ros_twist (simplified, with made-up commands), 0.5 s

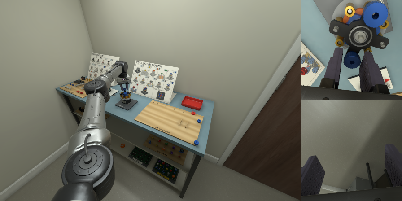R 377 -427 292, 0 0 -100, 0 -100 0, 94. L 47 917 132, 0 0 -100, -95 -32 0, 29. Base. Head 84 35. Camera 169 88 580, 9 82 -57, 99 -10 0

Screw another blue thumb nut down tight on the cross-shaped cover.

right_twist: {linear: {x: 0.000, y: 0.000, z: 0.000}, angular: {x: 0.00, y: 0.00, z: 0.00}}
right_gripper: {position: 0.094}
left_twist: {linear: {x: 0.092, y: -0.057, z: 0.038}, angular: {x: 0.00, y: 0.00, z: 0.07}}
left_gripper: {position: 0.035}
cmd_vel: {linear: {x: 0.000, y: 0.000}, angular: {z: 0.000}}
head: {pan: 0.00, tilt: 0.00}
